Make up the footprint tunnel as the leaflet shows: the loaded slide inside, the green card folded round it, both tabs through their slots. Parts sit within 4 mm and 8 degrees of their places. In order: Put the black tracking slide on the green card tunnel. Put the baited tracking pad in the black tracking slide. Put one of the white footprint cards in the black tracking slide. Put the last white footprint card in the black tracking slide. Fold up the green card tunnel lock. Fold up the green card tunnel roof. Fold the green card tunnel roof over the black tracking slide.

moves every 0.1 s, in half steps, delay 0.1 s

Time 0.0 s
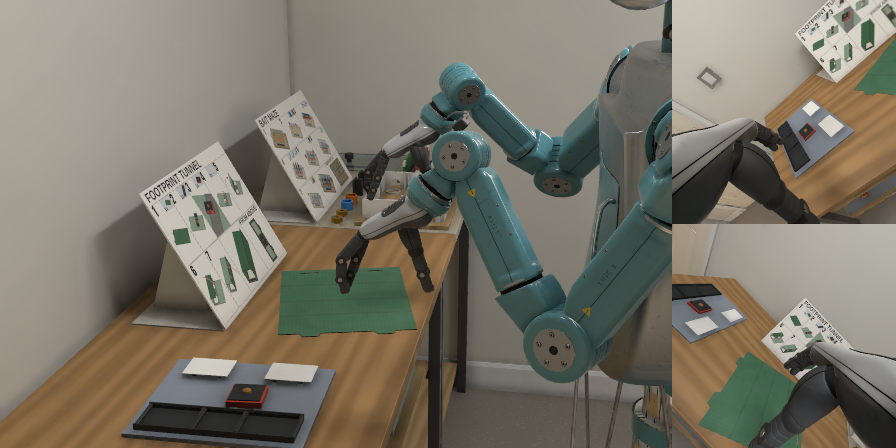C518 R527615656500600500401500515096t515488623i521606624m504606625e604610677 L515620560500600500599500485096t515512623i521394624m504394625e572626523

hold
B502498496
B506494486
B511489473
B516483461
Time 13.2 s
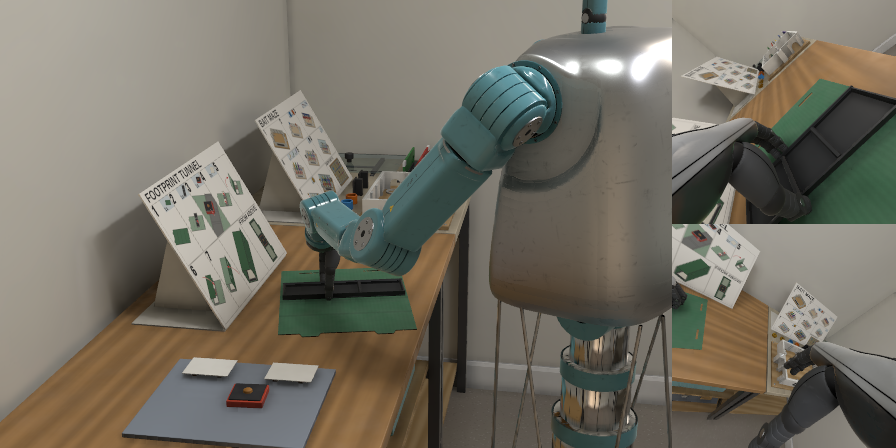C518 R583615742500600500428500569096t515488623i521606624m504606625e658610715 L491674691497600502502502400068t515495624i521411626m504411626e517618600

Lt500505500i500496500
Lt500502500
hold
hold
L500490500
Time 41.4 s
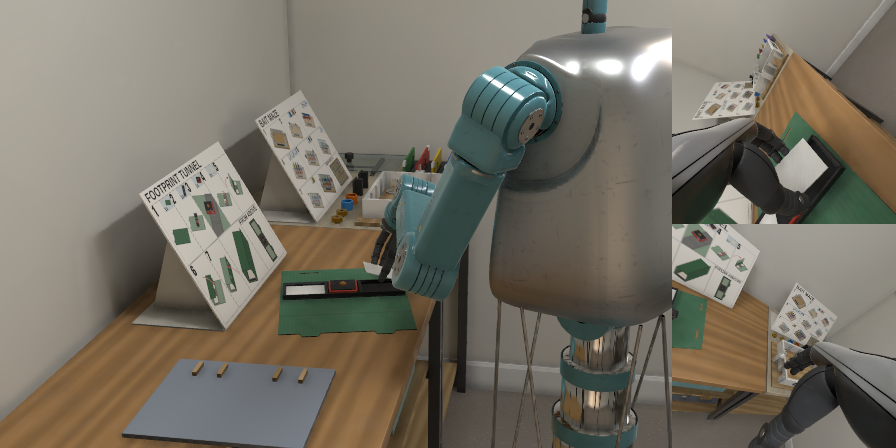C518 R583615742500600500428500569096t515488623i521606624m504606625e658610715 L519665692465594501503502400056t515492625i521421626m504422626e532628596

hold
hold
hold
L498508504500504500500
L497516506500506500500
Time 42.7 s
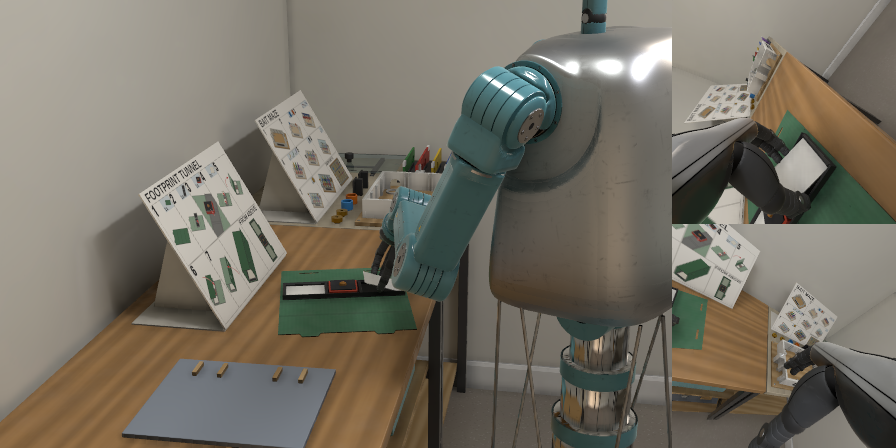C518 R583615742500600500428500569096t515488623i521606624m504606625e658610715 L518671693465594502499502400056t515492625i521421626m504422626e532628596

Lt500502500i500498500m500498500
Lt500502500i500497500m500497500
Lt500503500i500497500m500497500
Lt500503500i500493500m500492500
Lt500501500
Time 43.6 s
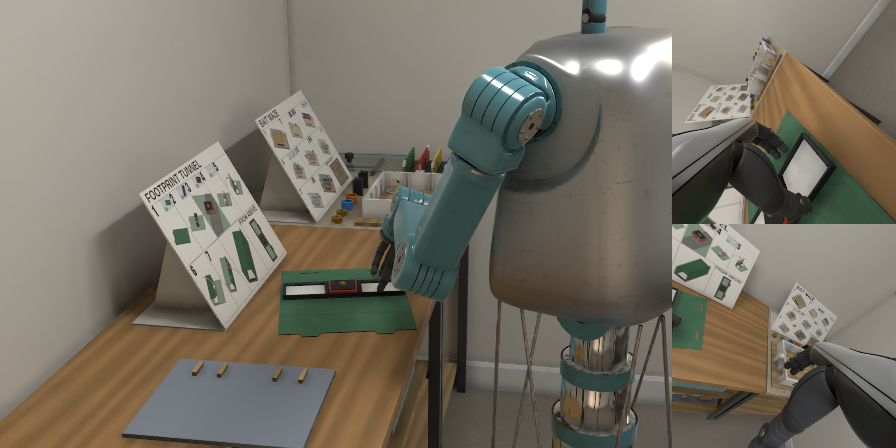C518 R583615742500600500428500569096t515488623i521606624m504606625e658610715 L518671693465594502499502400067t515495625i521412626m504413626e532628596

L500476500
L503462500
L510452499
L521456497
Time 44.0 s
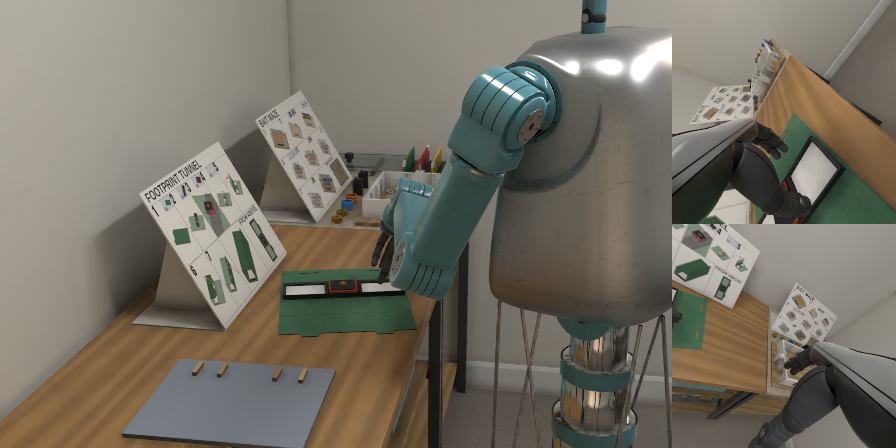C518 R583615742500600500428500569096t515488623i521606624m504606625e658610715 L519665693465594502499502400067t515494625i521412626m504413626e531628596

L531466495
L524482497
hold
L501500499
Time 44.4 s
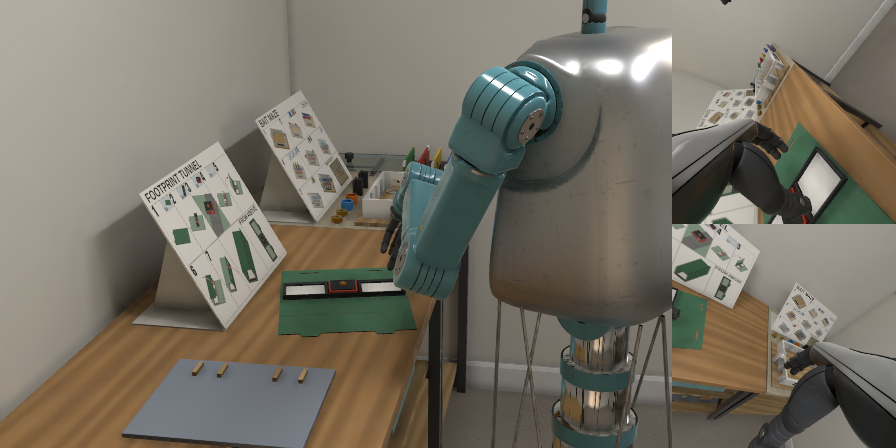C518 R583615742500600500428500569096t515488623i521606624m504606625e658610715 L524659692465594502499502400067t515494625i521412626m504413626e533628596

hold
hold
B501495504
B503485510
B505474516
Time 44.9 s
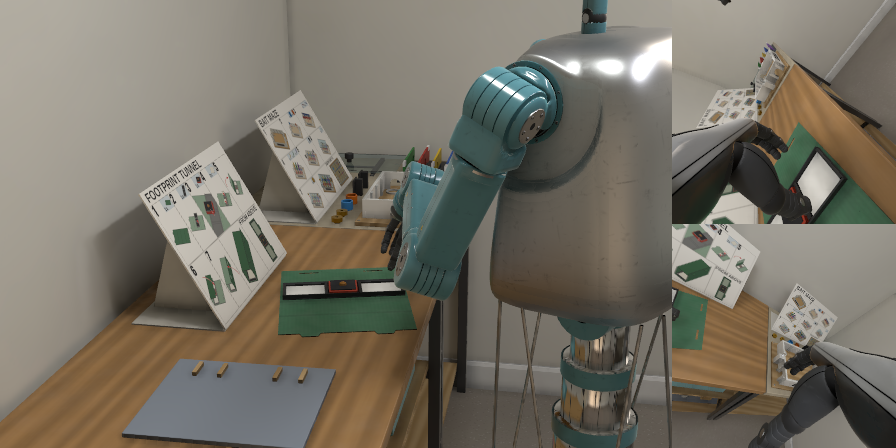C518 R582615743500600500427500569096t515488623i521606624m504606625e658610716 L524659692465594502500502400067t515494625i521412626m504413626e533628597

B508464522
B510456527
B512449532
B513444535
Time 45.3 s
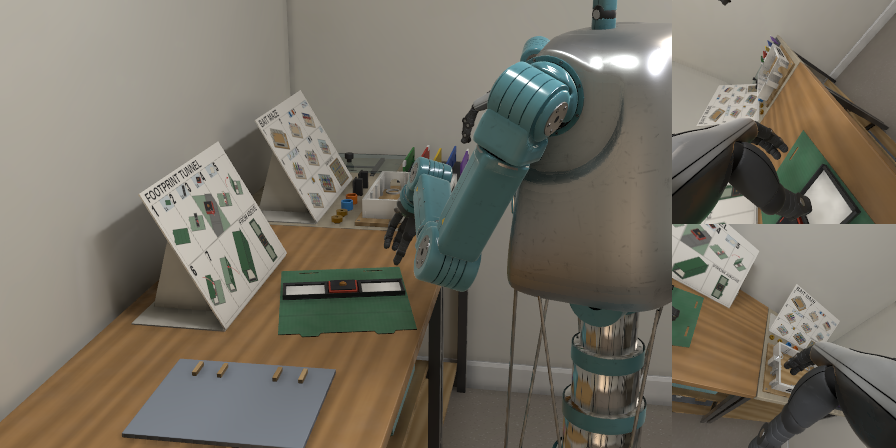C518 R582615756500600500422500563096t515488623i521606624m504606625e658610732 L527659701465594500507502400067t515494625i521412626m504413626e542628605

B515440538
B515437540
B515437540
B515438539
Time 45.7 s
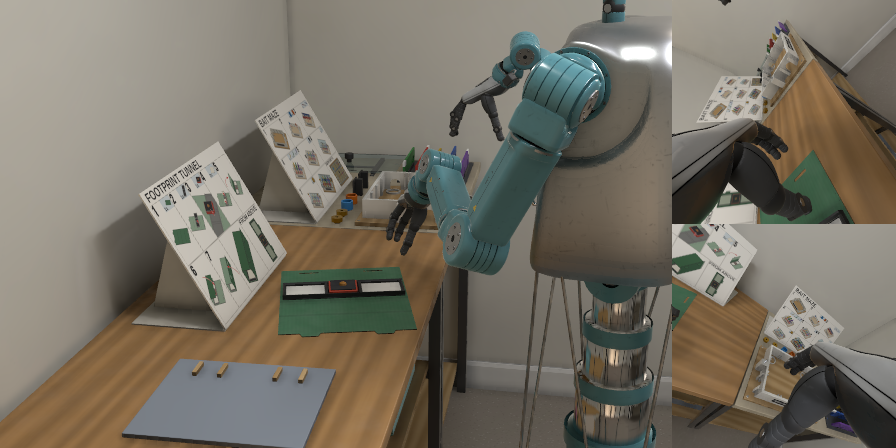C518 R578615777500600500415500553096t515488623i521606624m504606625e657610761 L530659715465594495519502402067t515494625i521412626m504413626e556628621

B515441537
B513446534
B511453530
B509460525
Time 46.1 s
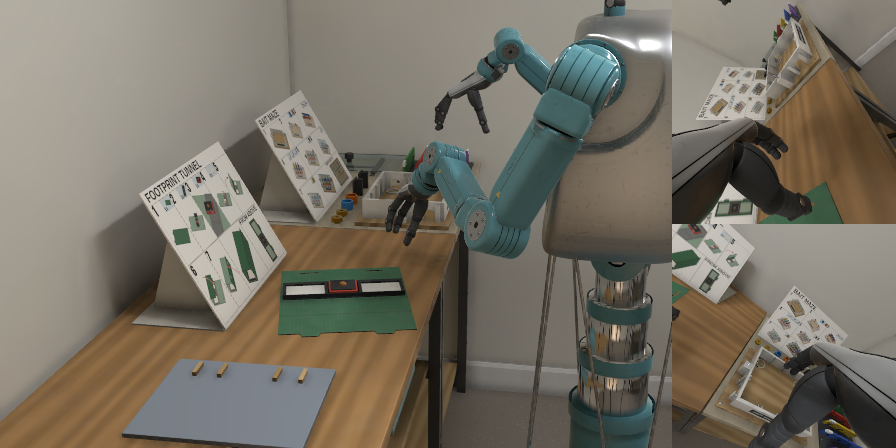C518 R572615796500600500410500544096t515488623i521606624m504606625e652610790 L531659729466594491530502405067t515494625i521412626m504413626e568628639

B507469520
B505478514
B502489507
hold
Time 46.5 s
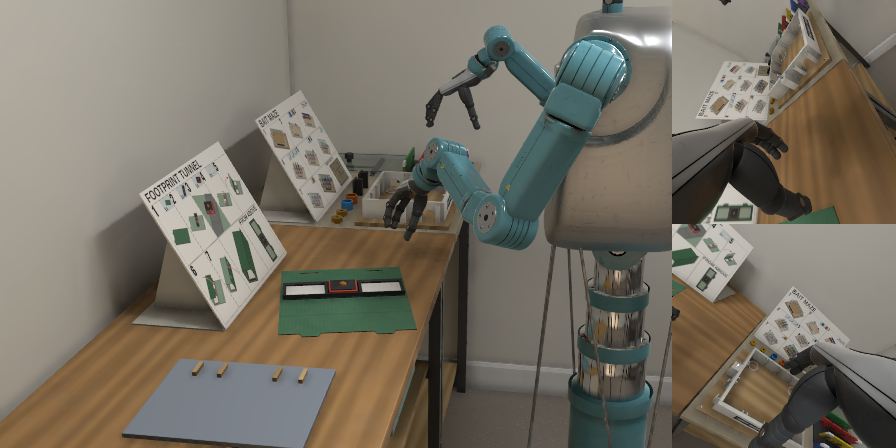C518 R568615805500600500408500539096t515488623i521606624m504606625e648610805 L531659736466594489535502406067t515494625i521412626m504413626e574628649

hold
hold
hold
hold
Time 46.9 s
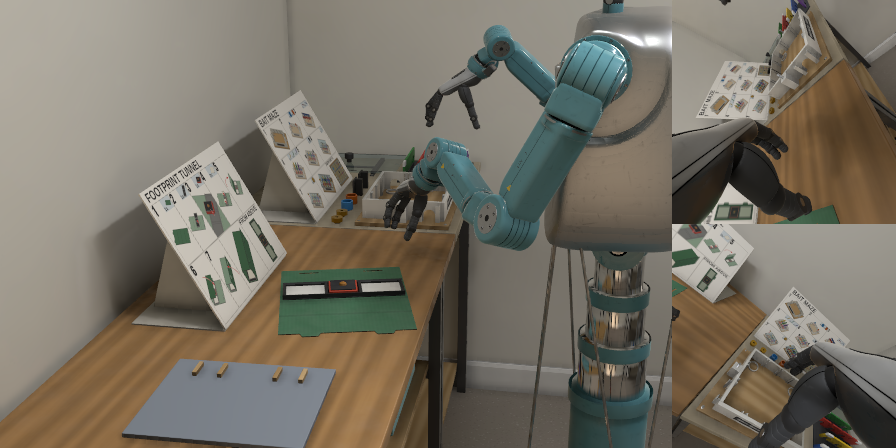C518 R568615804500600500408500539096t515488623i521606624m504606625e648610806 L531659735466594489535502406067t515494625i521412626m504413626e574628650

hold
hold
Lm500501499
Lt500504500i498495500m500512496
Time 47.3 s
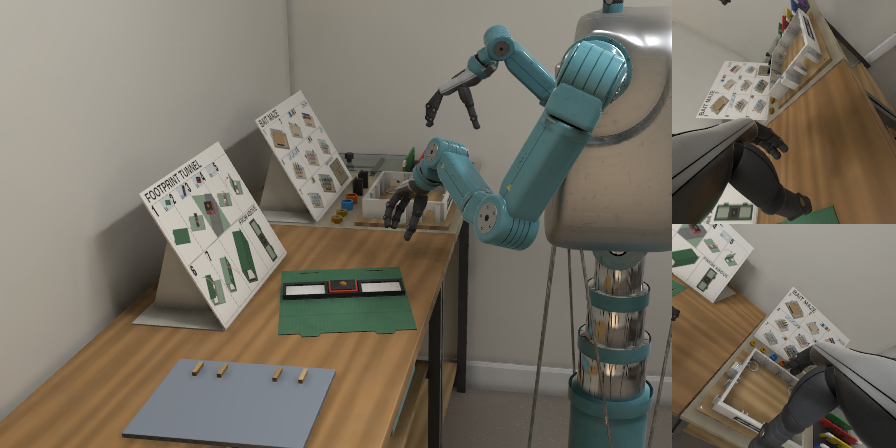C518 R568615804500600500408500539096t515488623i521606624m504606625e648610806 L531659735466594489535502406067t515494625i521412626m504413626e574628650

Lt500510500i496488500m501531482
Lt500515499i495485499m502537464
Lt500514498i496488497m502529460
Lm502513471
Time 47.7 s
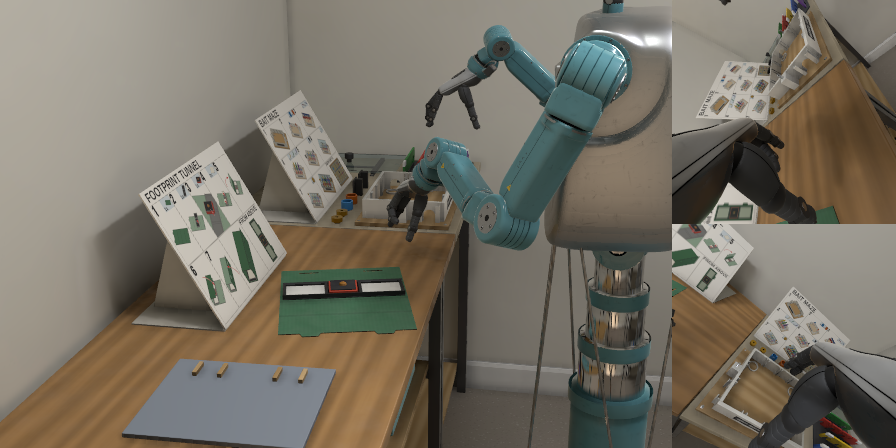C518 R568615804500600500408500539096t515488623i521606624m504606625e648610806 L531659735466594489535502406068t515506624i517398625m505449598e574628650

Li499497499
Lm500502493
Lm500500495
hold
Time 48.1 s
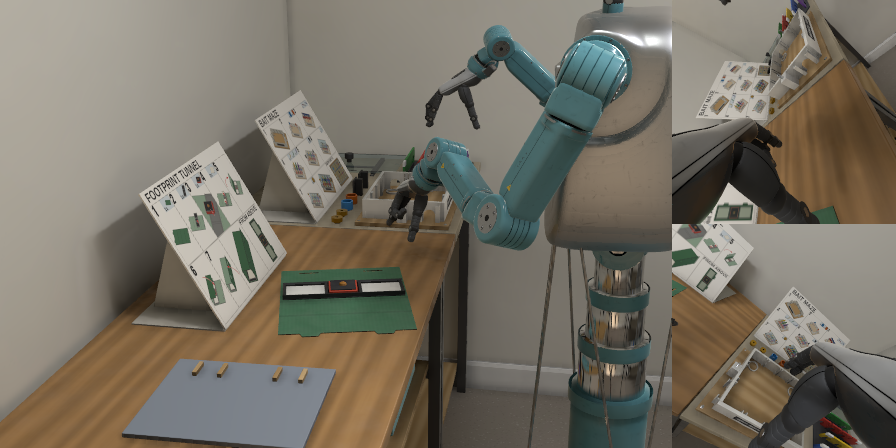C518 R568615804500600500408500539096t515488623i521606624m504606625e648610806 L531659735466594489535502406072t515512623i516395624m506457576e574628650

hold
Ri498500500m500487500
Ri496500500m500461491
Ri495500500m501444468
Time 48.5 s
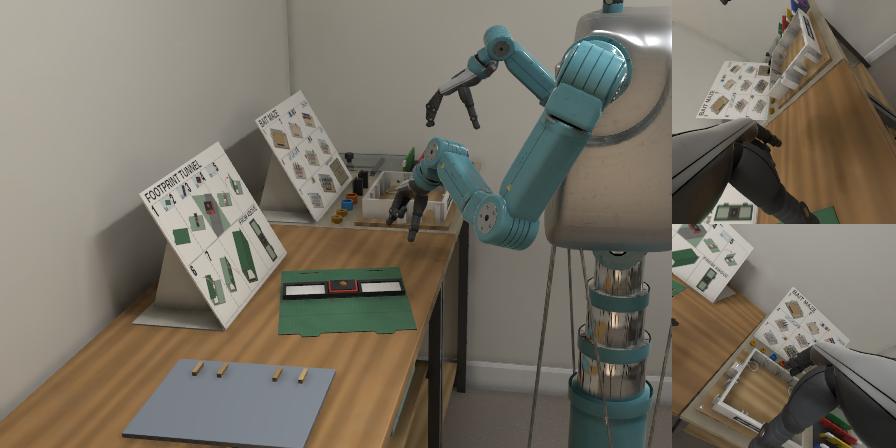C518 R568615804500600500408500539095t515488623i519606624m504590624e648610806 L531659735466594489535502406072t515512623i516394624m506456574e574628650

Rm502454454
Ri498500500m502477460
hold
hold
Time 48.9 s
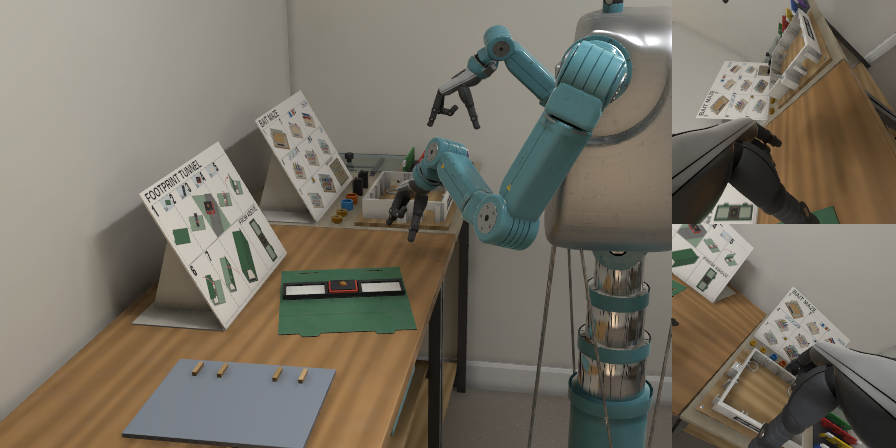C518 R568615804500600500408500539072t515488623i516605624m506544577e648610806 L531659735466594489535502406072t515512623i516394624m506456574e574628650

Rm500499498
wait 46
R500502497 Lt500498501
R498508486503494503500t500506501i499494501 L496504493497504494500t500488502i500506502
R493518469507486504500t500511501i500489501 L492508486492508488500t500484501i500511502
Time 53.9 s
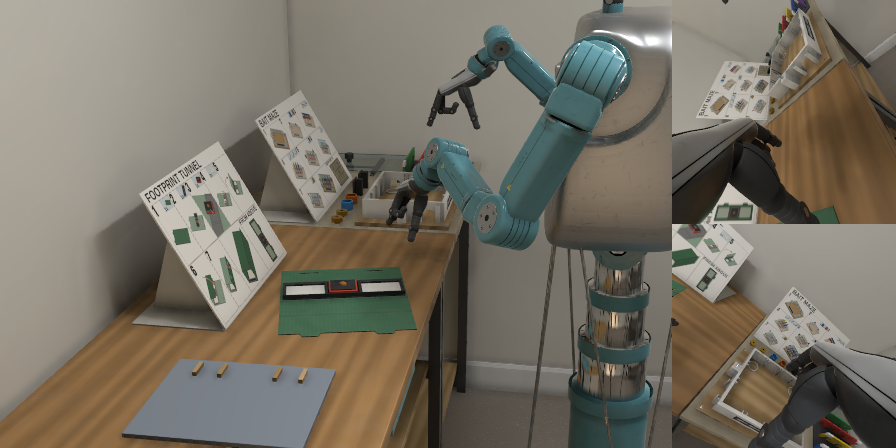C518 R568615804500600500408500538071t515488623i516605624m506543575e648610805 L531659735467594489535502406071t515511623i516395624m506456574e573628649

R485534443512474510500t500512501i500488501 L488512478489510483500t500486499i499512501
R479546424516464515500t500513500i500488500 L487512477488512481500t500491494i500511498e461482490
R479552413519458515500t500512500i500487500 L488514476488512481500t500491488i500510492e452474487
R479552410521458516500t500513500i500487500 L485514475488512478500t500490484i500512484e458474490
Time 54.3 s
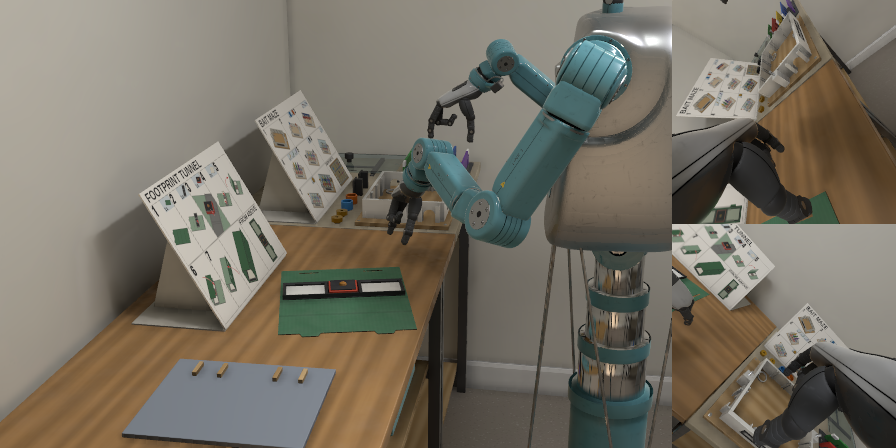C518 R565622793493599508403491521051t515501624i515592625m506543575e651614802 L529661731476596485528492404048t515495623i515409625m506456574e568626648

R478554411519458518500t500513500i500487500 L485514475488512478500t501490487i501511484
R478554411518458516500t500512500i500488500 L487514474488514478500t500495493i500504492
R478554411518458516500t500510500i500488500 L487514474487514480500t500497498i500503497
R478554411519458518500t500509500i500488500 L487514474487512480500i500501499
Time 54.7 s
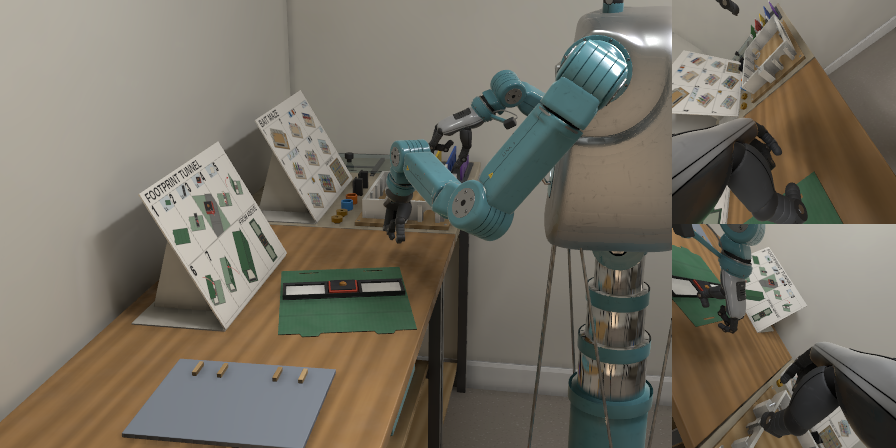C518 R560633775477596518403479488028t515516624i515575625m506543575e655620795 L527664726489597478516480403029t516483607i516423609m506456574e561621647

R479556410519458518500t500509500i500489500 L488514478491512481500t500497500i501504498m500501498
R479556413521456516500t500510500i500490500 L489516483491510484500t500499499i500501499m500501500
R480552414519456515500t500511500i500495500 L493518490493506490500
R482548413518458516500t500501499 L497516497m500500501
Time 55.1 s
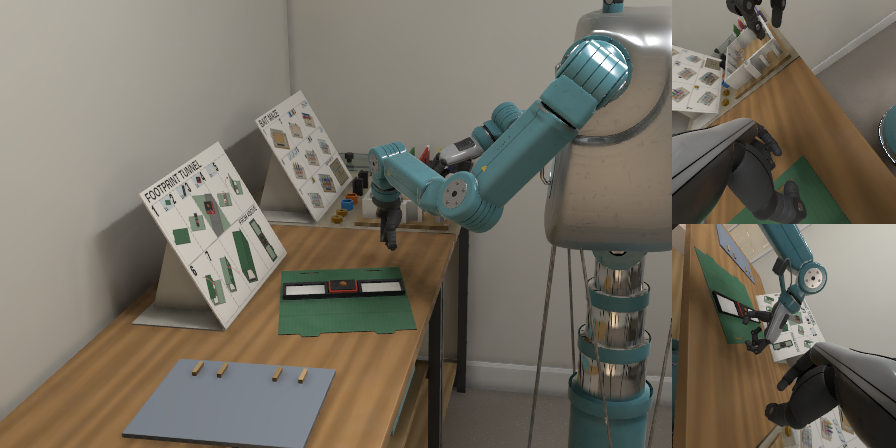C518 R554644755459589522415472455010t515527625i515562626m506543574e656624789 L525668720500595470505470405025t516481607i516425607m506457573e557617649

R485542410519458518500t500505498i501493498m500500498 L501512499
R488536410521458516500t500503500i500498500m500501500
R490532411519456515500t500504500i500497499m500500499
R492528412519456515500t501506499i501495498m500500498
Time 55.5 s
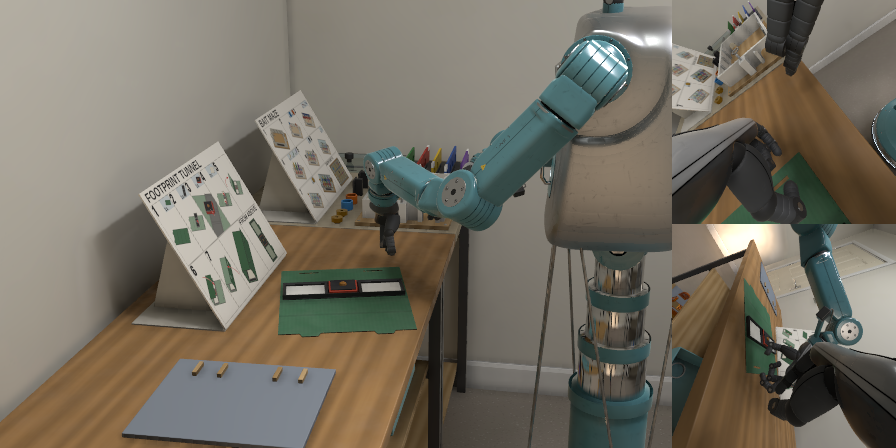C518 R550653736443580519437472428001t515534623i516556625m506543573e651626785 L525670720501595469503469405026t516481606i516425607m506457574e557617650

R493524411518458516500t500501500i500502500m500500501
R493522411518458516500t500502500i500499500m500500501
R490520416518460513500t499498501i499505502
R484520424517466512500t500501500i500499500
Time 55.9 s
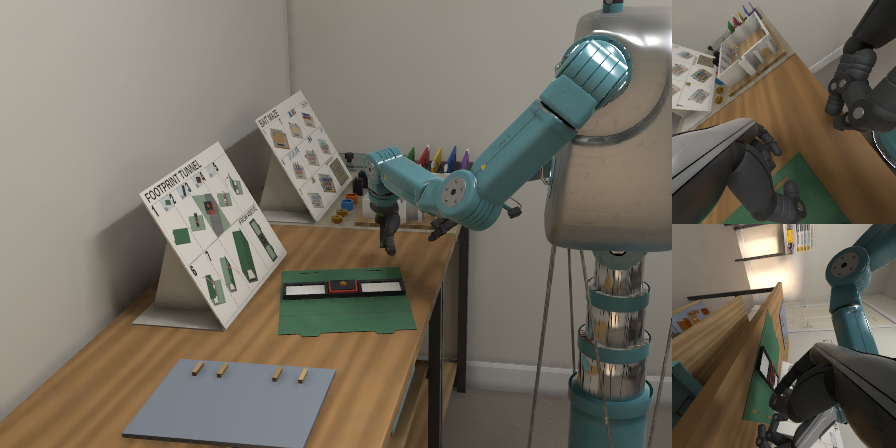C518 R548658716429570510466478408000t516537624i516555624m506544574e642627783 L525670720501595469503469405026t516481606i516425607m506457574e557617650

R477520434512472510500t500499501i500503501
R472518444510478507500
R466516455506486503500
R459516462503490503500
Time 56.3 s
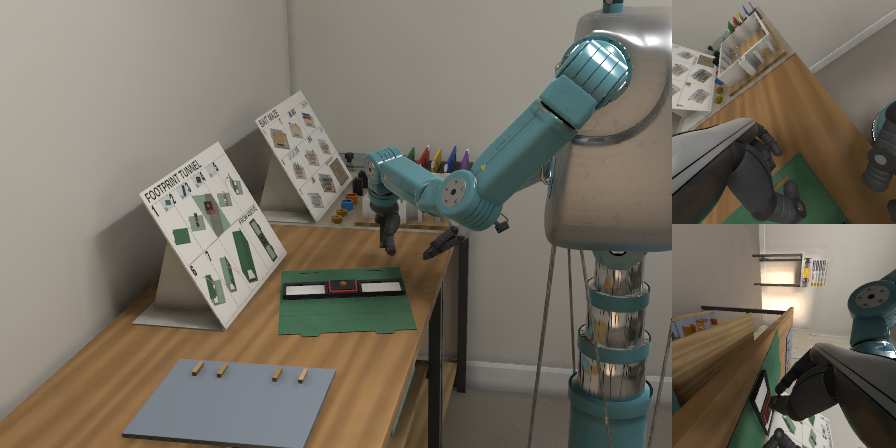C518 R543662701422563501488487402000t515536624i516557625m506544574e628626779 L525670720501595469503469405026t516481606i516425607m506457574e557617650

R457516466503492503500
R459514470
R471514481500498500500
R485514490500498500500
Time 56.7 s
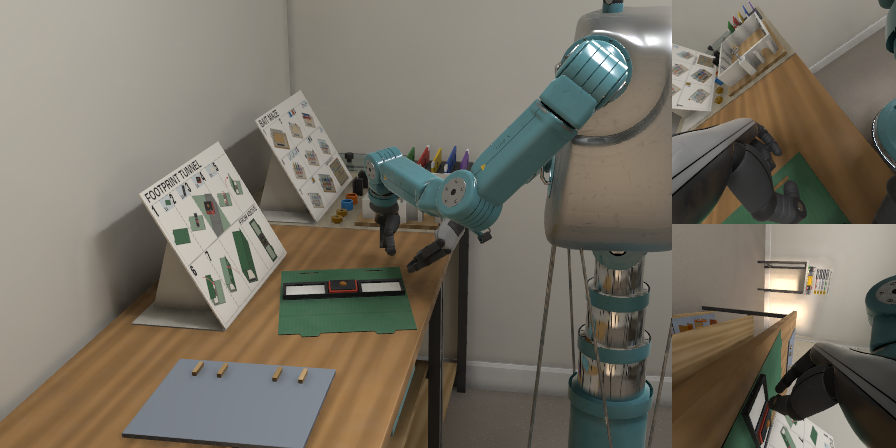C518 R534666694421561498494489401000t515536625i516558626m506544574e618624772 L525670720501595469503469405026t516481606i516425607m506457574e557617650

R496510496
R499504499
hold
R500500500
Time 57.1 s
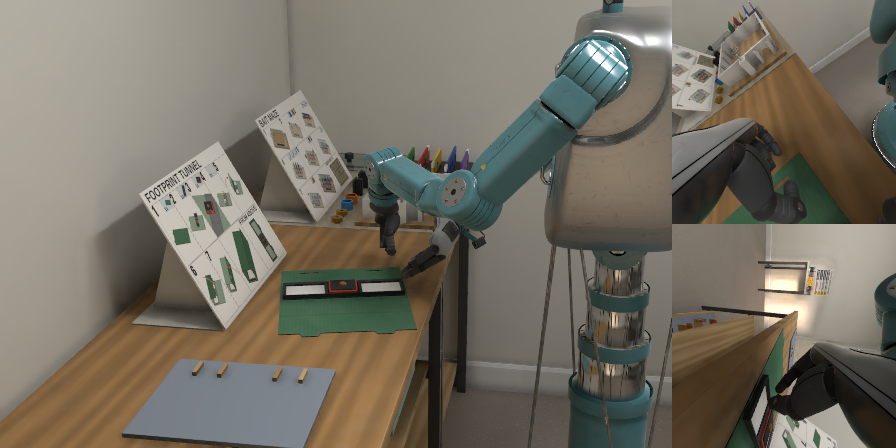C518 R532668692421561497495489401000t515536625i516558626m506544574e616623770 L525670720501595469503469405026t516481606i516425607m506457574e557617650

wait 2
R493504498 L500506500
R483508499 L499514501
R472512499 L499522501
R466514496 L499524501
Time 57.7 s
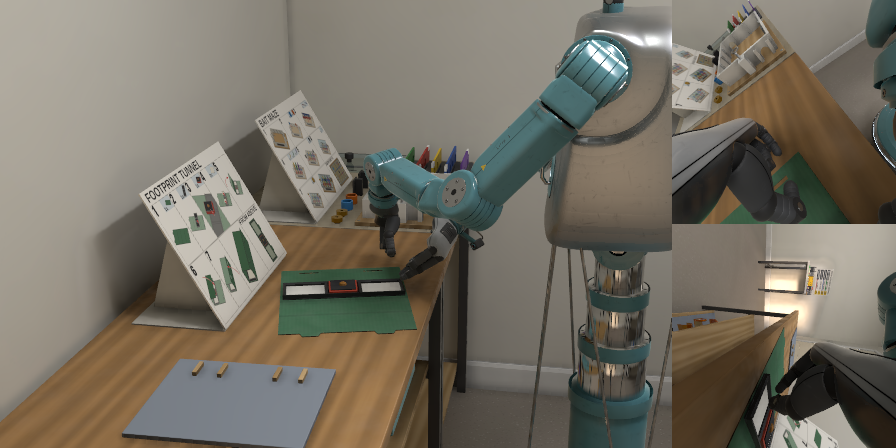C518 R531669692421562497495489401000t515536625i516558626m506544574e614623769 L525671720501595469503469405026t516481606i516425607m506457574e557617650

R477520496 L500522500
R493524498 L500520500
R500522500 L500516500
R500516500 L499512499
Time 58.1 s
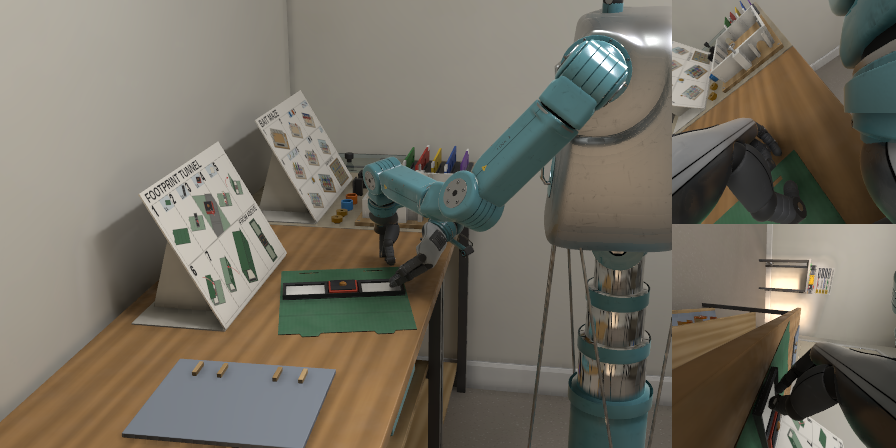C518 R526673691421562497495489401000t515536625i516558626m506544574e611622766 L525676720501595469503469405026t516481606i516425607m506457574e558618651

R501512501 L499510493t500500501
Rt503499500 L501508486i500499501
Rt504499500 L499508482
Rt505498500 L499508482i500500502
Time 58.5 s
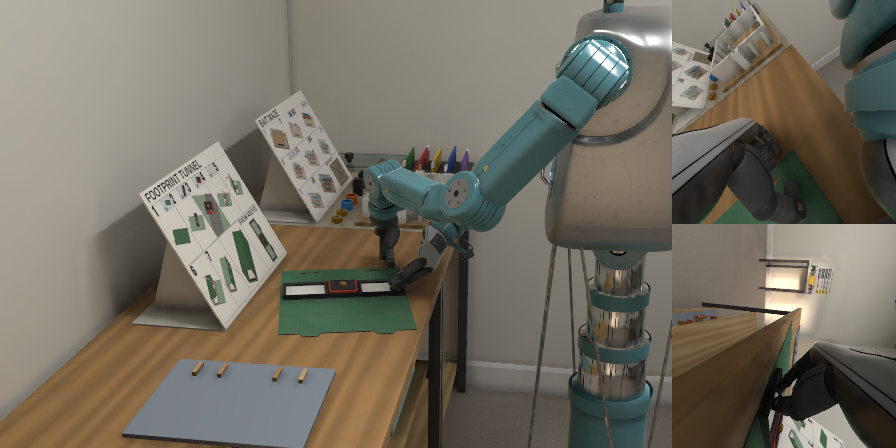C518 R526674691421561497495488401000t512537624i516558626m506544574e611622765 L525677720500595470503470405026t516481607i516425606m506457574e559618650

L501508486
Rt506499500 L500508489496498498500
Ri499500500 L500504492487498498500
Rt507499501 L500498494477500499500
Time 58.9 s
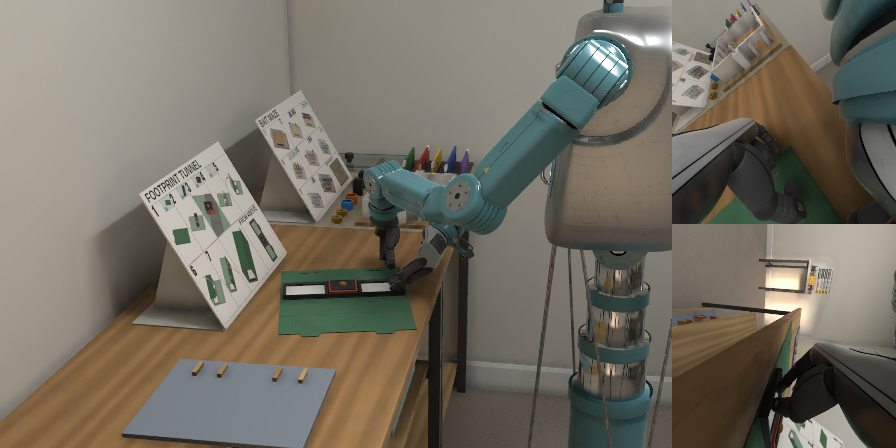C518 R526674691421561497495488401000t512536624i516558626m506544574e611622765 L525677718501595470504470405026t516481607i516424607m506457574e558618650

L499492496472500499500
Rt508498501 L499488496468500497500
L499486499468500497500i500503500
Rt509497501 L499484499469500499500i500504500
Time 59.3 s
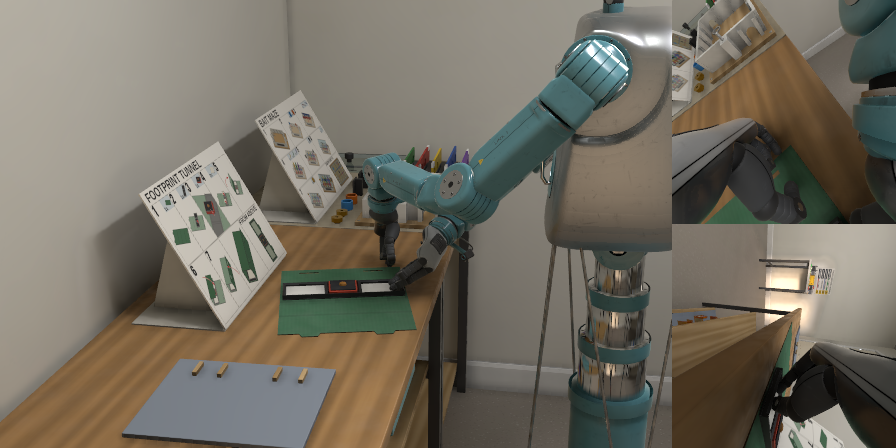C518 R526674691421561497495488401000t513537624i516558626m506544574e611622765 L525675718502589454503454411027t516481607i516422609m506457574e556615656

L499478496473500500500i500505499
Rt509496502 L499472490477500499500i500506499
Rt509495502 L499464482486500499500
Rt509494502 L498460474i500506499
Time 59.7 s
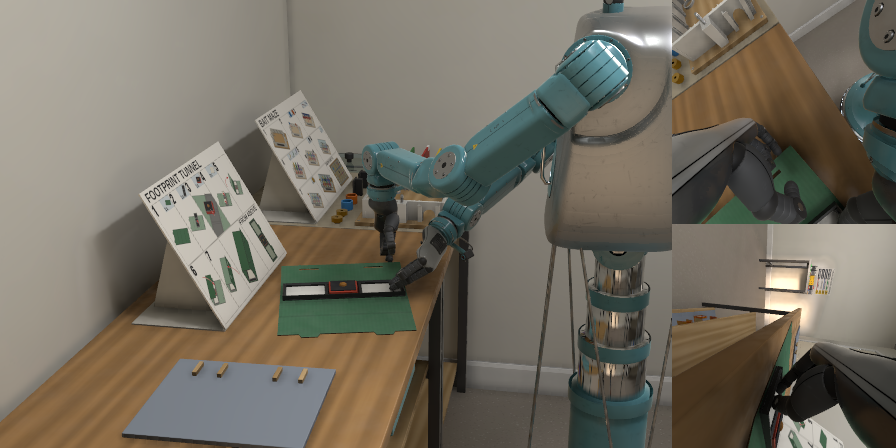C518 R526674691421561497495488401000t514539623i516558626m506544574e611622765 L525670717502579438502438421027t516482607i516422609m506457574e554609665

Rt509493502 L498460463504498502500i501506498
Rt509492502 L497462453511498500500i501506498e483514426
Rt509492502 L498468445516500499500e480510412
Rt509491502 L501474442518500499500i500501500e489510409
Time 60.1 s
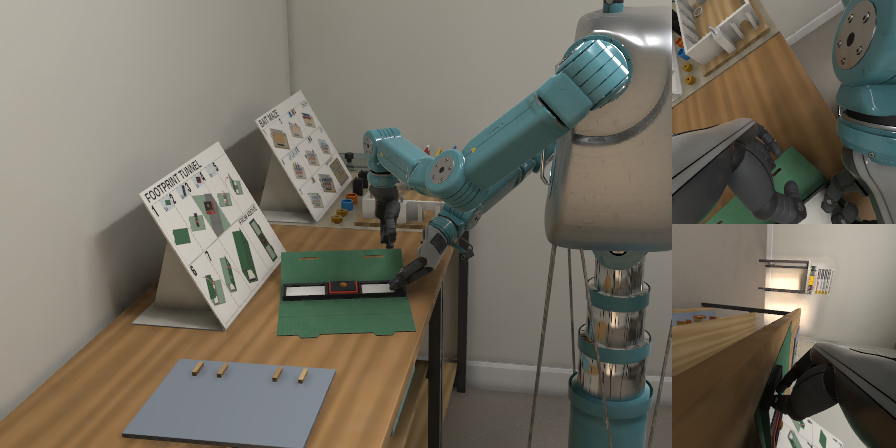C518 R526673691421561497495488401000t514538624i516558626m506544574e611622765 L525661711502581441503441419025t516481607i517427607m506457574e552611656

R500512506t510492502 L503480445518500499500i499497501
Rt510492502 L503486448518500499500
L500494456513500499500
Rt510492502 L498496466507500499500i500499500
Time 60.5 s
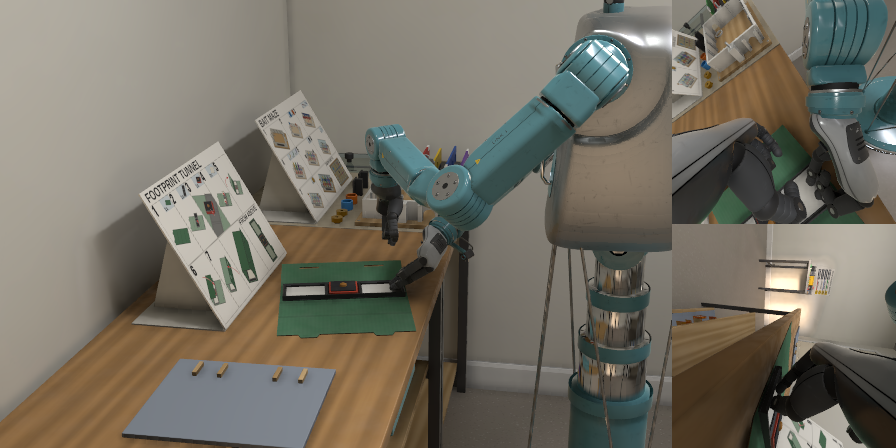C518 R526673690420561497495488401000t515537624i516558626m506544574e611622765 L526657700501588453503453412025t516481607i516426607m506457574e551613637

L499492484i500499500
L499488496
Rt510492502 L498478504500500500500
L498472507
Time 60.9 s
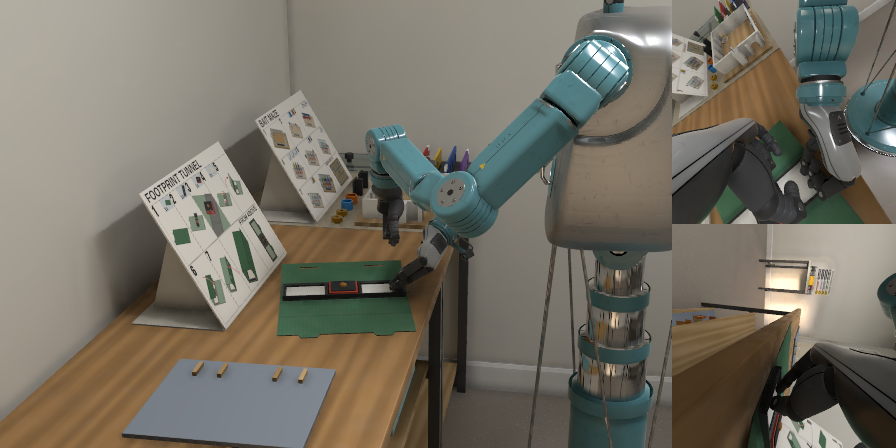C518 R526673690420560497495488401000t515536624i516558626m506544574e611622765 L525655695501590456503456410026t516481607i516425607m506457574e552614632

L498474507
L498482504
Rt510491502
hold
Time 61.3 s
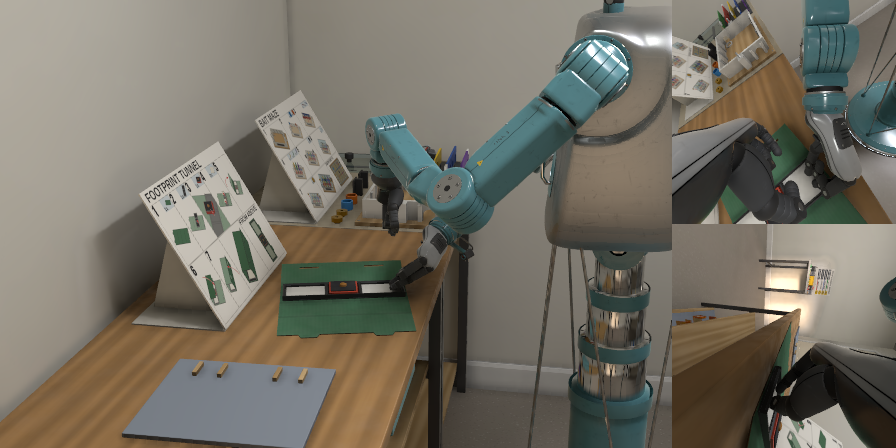C518 R526673690420560497495488401000t515536624i516558626m506544574e611622765 L525650697501590456503456410026t516481607i516425607m506457574e550612633

hold
hold
hold
L497502503
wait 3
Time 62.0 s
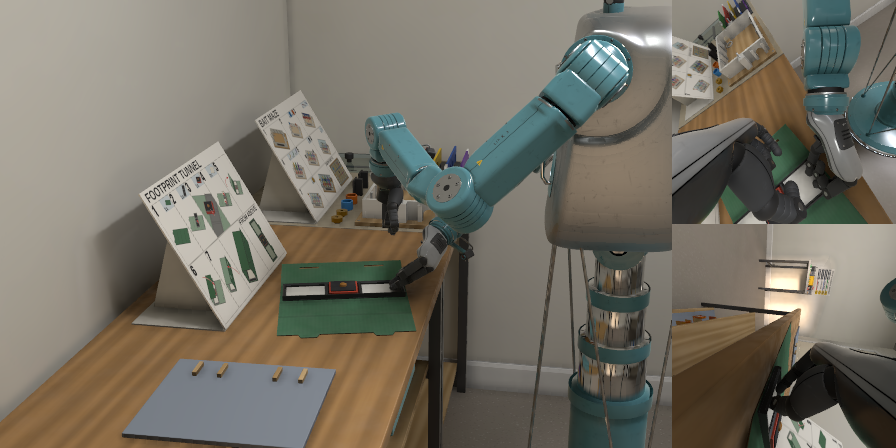C518 R526673690420560497495488401000t515536624i516558626m506544574e611622765 L525650697501590456503456410026t516481607i516425607m506457574e550612634

Rt510491502 L500506511
L498514524497498500500
L497524541494500500500
L498532554494500500500
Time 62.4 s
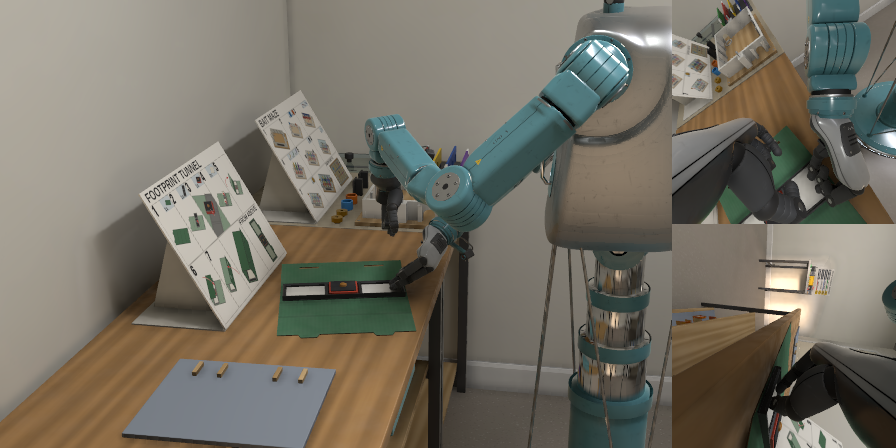C518 R526673690420560497495488401000t515536624i516558626m506544574e611622765 L525652700502589455503455411026t516481607i516425607m506457574e550612636

L498536559494500500500
L498536559494500500500
L496534561494500500500
L497536558496500501500
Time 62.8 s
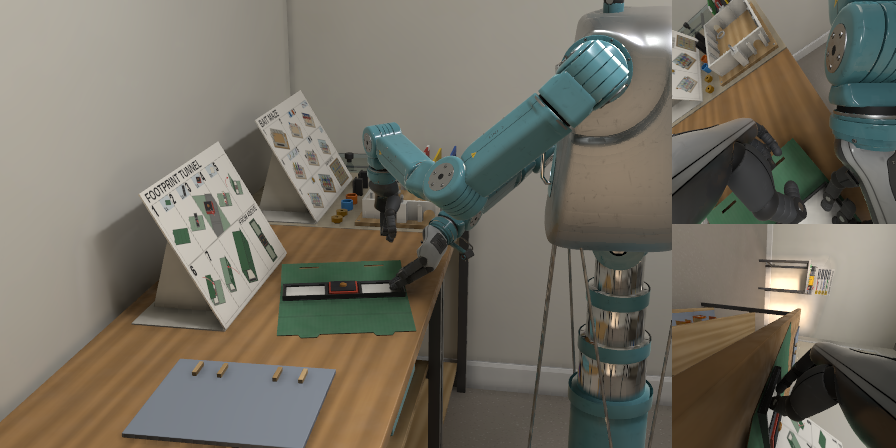C518 R526673690420560497495488401000t515536624i516558626m506544574e611622765 L525659712502587450503450413026t516481607i516425607m506457574e551611649

L498540548496500501500
L497542535
L498548518499502501500
L498550504
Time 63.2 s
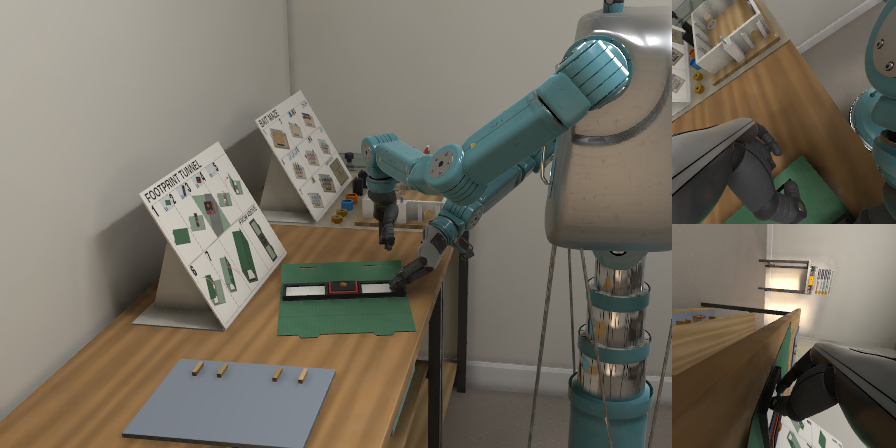C518 R526673690420560497495488401000t515536624i516558626m506544574e611622765 L525667721502585448503448415026t516481607i516425607m506457574e553609662

L500544494
Rt509491502 L499532487
L499516479503500500500
L500506470503498500500
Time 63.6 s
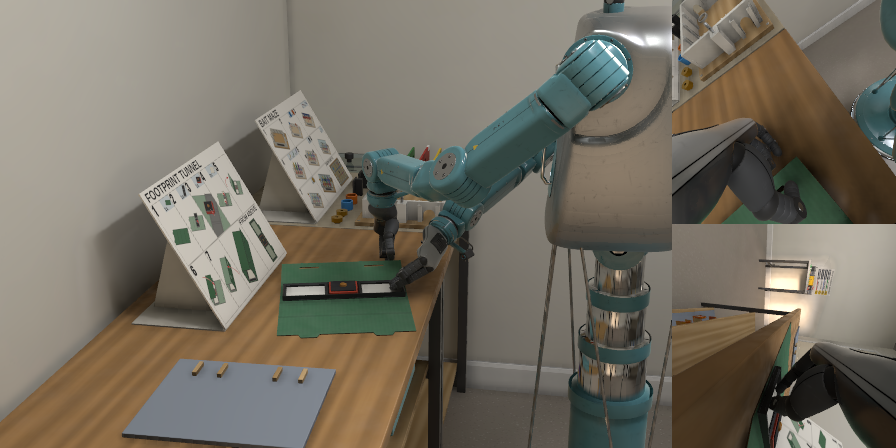C518 R526673690420560497495488401000t515535625i516558626m506544574e611622765 L525674721501586448503448414026t516481607i516425607m506457574e555610663

Rt509491501 L499500476497498500500
L499490490489500500500i500500501
L499482499479500498500
Rt508493502 L499476501476500498500
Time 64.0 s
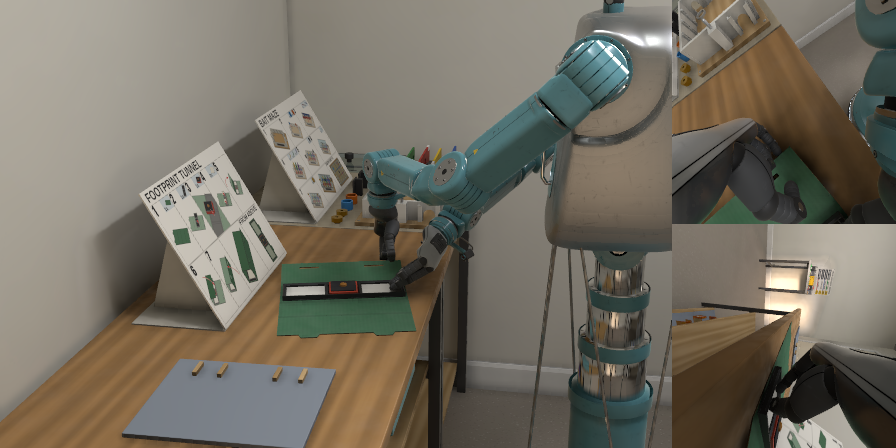C518 R526673690420560497495488401002t515534624i516558626m506544574e611622765 L525673717501584445503445416026t516481607i516425608m506457574e554612659

Rt508494502 L500468494480500499500
L501458486
L498456472501500499500
Rt508494502 L499458460510500499500i500501499
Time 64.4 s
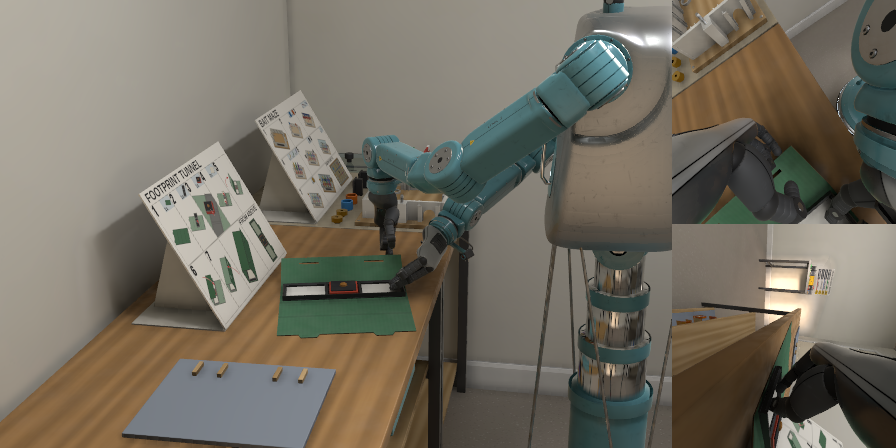C518 R526673691420561497495488401002t515534624i516558626m506544574e611622765 L525665715502578437503437422026t516481607i516424608m506457574e552608664

Rt508495502 L500462450514500501500e479508413
Rt508495501 L502470443520498501500e481506403
L502480438520498498500i500503500
Rt507495501 L501488436518500499500
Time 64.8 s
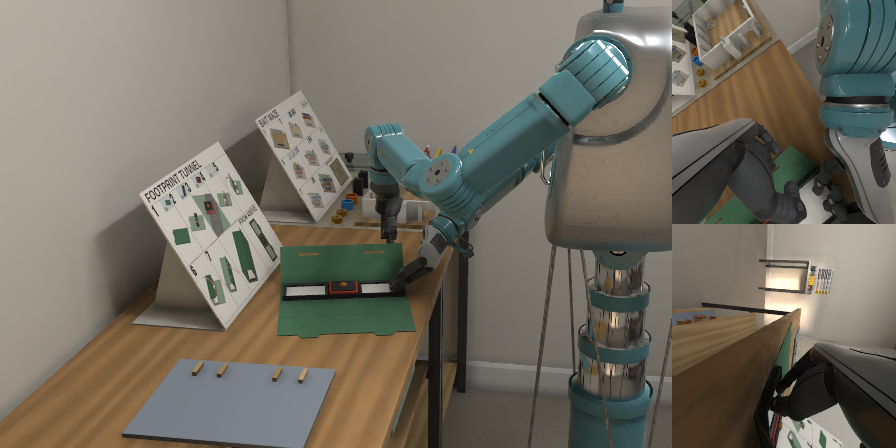C518 R526673691420561497495488401001t515535625i516558626m506544574e611622765 L525657705501585448503448415026t516482607i516424607m506457574e549610647

L500494448514500501500
L500496462510500499500
Rt507496501 L501494480
L500488494i500502500
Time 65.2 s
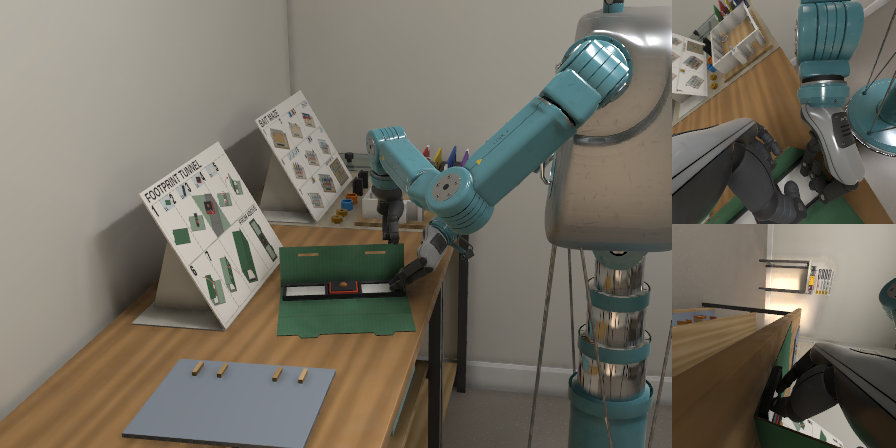C518 R526674691421561497495489401001t514535624i516558626m506544574e611622765 L525656696501590456503456410026t516482607i516425607m506457574e550612631

L500478503
Rt507496501 L497472506i500502500
Rt507496501 L497476506
L498482504i500499500
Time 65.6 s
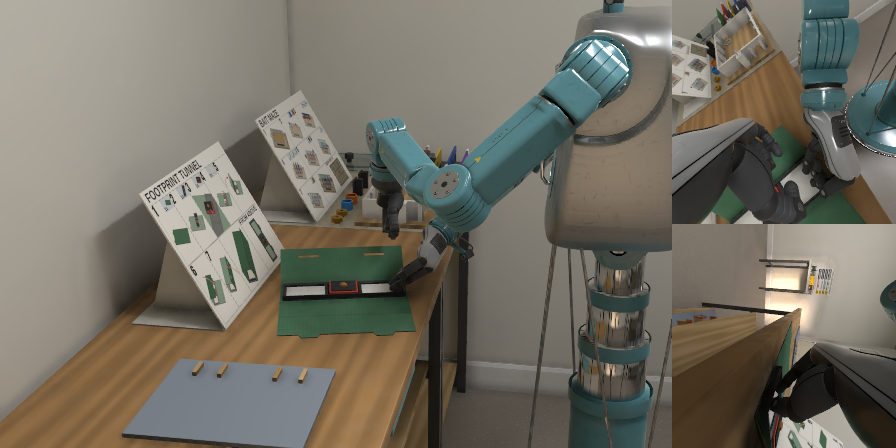C518 R526674691421561497495489401001t514535624i516558626m506544574e611622765 L525651696501590456503456410025t516481607i516426607m506457574e549611631

Rt507497501
hold
Li500499500
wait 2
L496502490504492502500t500502500i500498500
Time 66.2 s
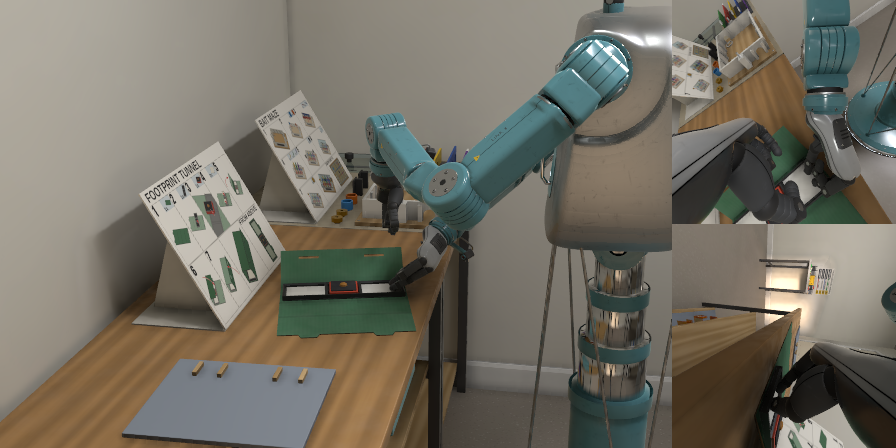C518 R526674691421561497495489401001t514535624i516558626m506544574e611622765 L525649697501590456503456410026t516481607i516425608m506457574e548610632

Rt508497502 L492504477508482506500
L487508460511472509500
Rt508497501 L482512448514462512500
L481512444515458513500
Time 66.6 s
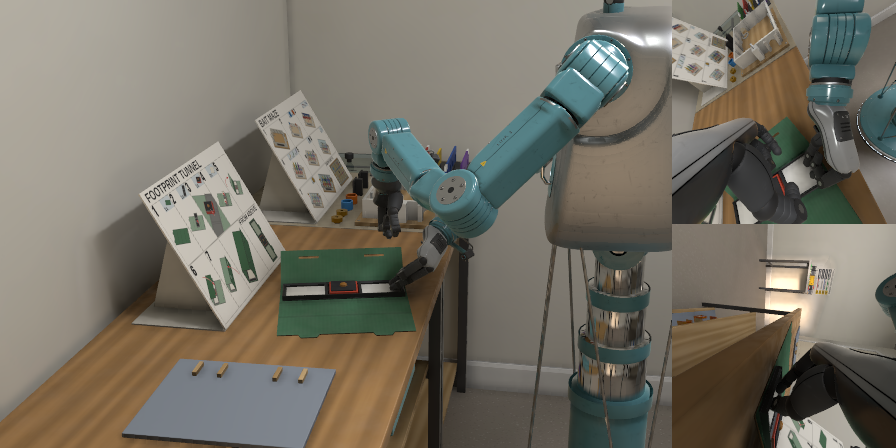C518 R526673691421561497495489401000t514536625i516558626m506544574e611622765 L524651691503593462519462409028t516483607i516423608m506457574e551611625

Rt508497501 L481512444516458515500
L481512444516458515500
L484514444517458512500
L485516443515458510500
